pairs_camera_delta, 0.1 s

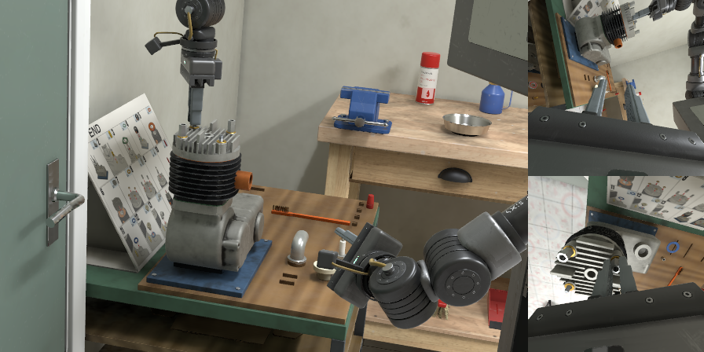R -134 -113 1693, -8 95 31, -24 -32 92, 12. L 112 108 1363, -35 -23 91, 53 -84 0, 30. Base. Camera 1542, 8 -95 -31

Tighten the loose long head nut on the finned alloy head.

R: position x=+0 y=+0 z=+0 rotation rx=-1.8 ry=+21.9 rz=+7.1 grip=-12 | L: position x=+0 y=+0 z=+0 | base forward=+0 left=+0 turn_left=+0.0
